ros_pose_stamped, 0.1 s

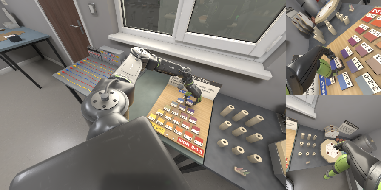R 448 -145 478, 0 0 -100, 100 0 0, 96, tips 15 -12 123, 21 106 124, 4 106 125, -13 107 122, -28 104 102. L 544 291 51, 2 -1 -100, -51 86 -2, 37, tips 15 -21 124, 24 -73 125, 6 -73 125, -10 -43 56, -22 -42 51. Base. Head 63 49. Camera 59 70 597, 30 59 -75, 89 -46 0
right_pose: {position: {x: 0.4477, y: -0.1452, z: 0.4781}, orientation: {x: -0.707, y: -0.707, z: 0.001, w: 0.001}}
right_gripper: {position: 0.0960}
right_thumb: {thumb_x: 0.0150, thumb_y: -0.0121, thumb_z: 0.1231}
right_index: {index_x: 0.0211, index_y: 0.1057, index_z: 0.1242}
right_middle: {middle_x: 0.0040, middle_y: 0.1063, middle_z: 0.1253}
right_ring: {ring_x: -0.0125, ring_y: 0.1067, ring_z: 0.1216}
right_little: {little_x: -0.0281, little_y: 0.1044, little_z: 0.1022}
left_pose: {position: {x: 0.5436, y: 0.2905, z: 0.0507}, orientation: {x: -0.264, y: 0.964, z: -0.007, w: 0.008}}
left_gripper: {position: 0.0370}
left_thumb: {thumb_x: 0.0146, thumb_y: -0.0208, thumb_z: 0.1243}
left_index: {index_x: 0.0237, index_y: -0.0728, index_z: 0.1253}
left_middle: {middle_x: 0.0057, middle_y: -0.0727, middle_z: 0.1251}
left_ring: {ring_x: -0.0099, ring_y: -0.0430, ring_z: 0.0557}
left_little: {little_x: -0.0218, little_y: -0.0418, little_z: 0.0511}
base: {forward: 0.0000, left: 0.0000, turn_left: 0.000}
head: {pan: 1.091, tilt: 0.850}

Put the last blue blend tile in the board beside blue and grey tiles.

right_pose: {position: {x: 0.4476, y: -0.1452, z: 0.4781}, orientation: {x: -0.707, y: -0.707, z: 0.001, w: 0.000}}
right_thumb: {thumb_x: 0.0149, thumb_y: -0.0120, thumb_z: 0.1231}
left_pose: {position: {x: 0.5422, y: 0.2912, z: 0.0473}, orientation: {x: -0.268, y: 0.963, z: -0.008, w: 0.008}}
left_gripper: {position: 0.0225}
left_thumb: {thumb_x: 0.0153, thumb_y: -0.0379, thumb_z: 0.1211}
left_index: {index_x: 0.0224, index_y: -0.0647, index_z: 0.1233}
left_middle: {middle_x: 0.0055, middle_y: -0.0633, middle_z: 0.1223}
left_ring: {ring_x: -0.0100, ring_y: -0.0424, ring_z: 0.0559}
left_little: {little_x: -0.0212, little_y: -0.0413, little_z: 0.0514}
base: {forward: 0.0000, left: 0.0001, turn_left: 0.000}
head: {pan: 1.088, tilt: 0.850}
